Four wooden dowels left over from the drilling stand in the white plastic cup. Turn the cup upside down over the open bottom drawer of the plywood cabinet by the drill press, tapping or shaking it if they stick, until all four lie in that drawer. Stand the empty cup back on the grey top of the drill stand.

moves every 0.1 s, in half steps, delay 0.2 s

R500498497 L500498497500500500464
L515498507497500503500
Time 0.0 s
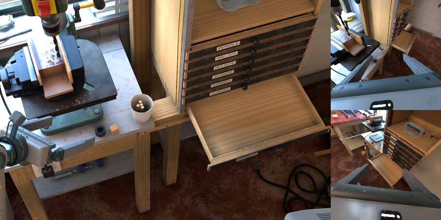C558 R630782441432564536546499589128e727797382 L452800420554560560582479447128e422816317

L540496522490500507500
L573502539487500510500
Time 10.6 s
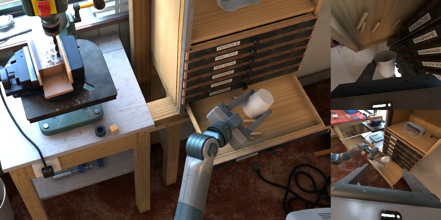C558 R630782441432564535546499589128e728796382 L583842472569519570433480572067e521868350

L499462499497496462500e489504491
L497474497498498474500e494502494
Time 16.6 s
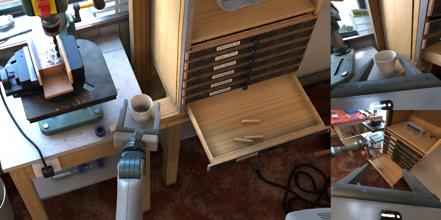C558 R630782441432564535546500589128e727796382 L494870486509521597600500491107e488869336

L492482425500500500500e507522438
L490476402e515530420
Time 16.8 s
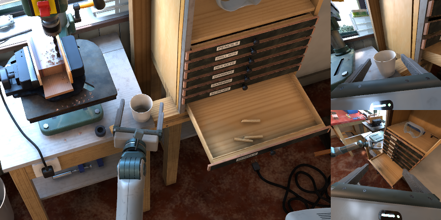C558 R630782441432564535546500589128e727796382 L494869485509521597600500491126e488870334

L490474391e512528408
L488474392e501522408
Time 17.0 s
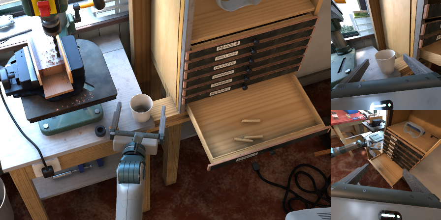C558 R630782441432564535546500589128e727796382 L493868479509521597600500491128e489872328

L491478409e495514422
L492484430e493508440
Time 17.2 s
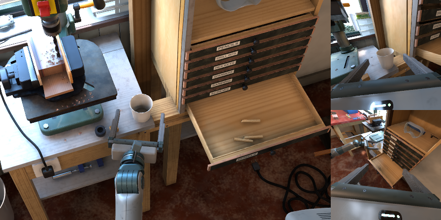C558 R630782441432564535546499589128e727796382 L493866470509521597600500491128e490874321

L495490457e495504466
Le498502483
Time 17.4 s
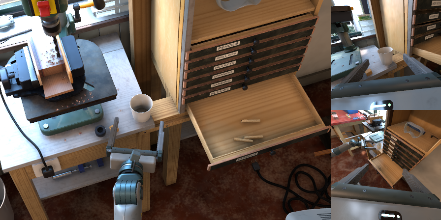C558 R630782441432564535546499589128e727796382 L492865463509521597600500491128e489875315

hold
hold
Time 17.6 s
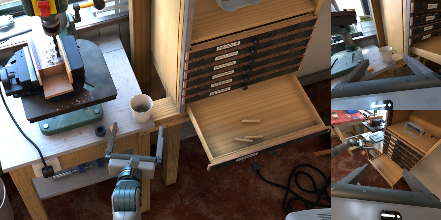C558 R630782441432564535546499589128e727796382 L492864460509521597600500491128e489876313

hold
hold
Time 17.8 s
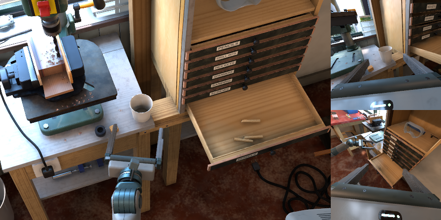C558 R630782441432564535546500589128e727796382 L492864459509521597600500491128e489876313

hold
hold
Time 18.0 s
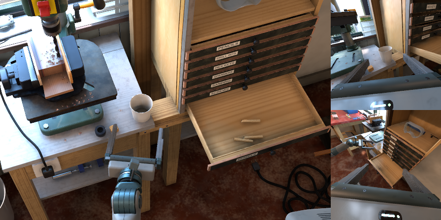C558 R630782441432564535546500589128e727796382 L492864459509521597600500491128e489876313

hold
hold
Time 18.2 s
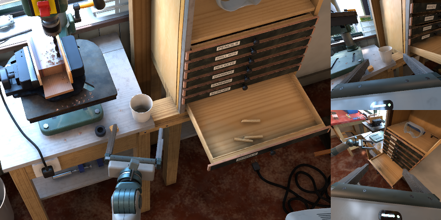C558 R630782441432564535546499589128e727796382 L492864459509521597600500491128e489876313

hold
hold
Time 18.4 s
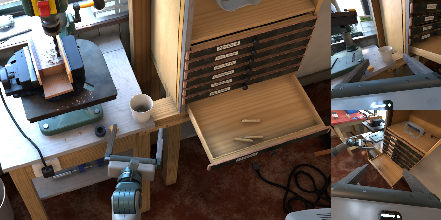C558 R630782441432564535546499589128e727796382 L492864459509521597600500491128e489876313

done
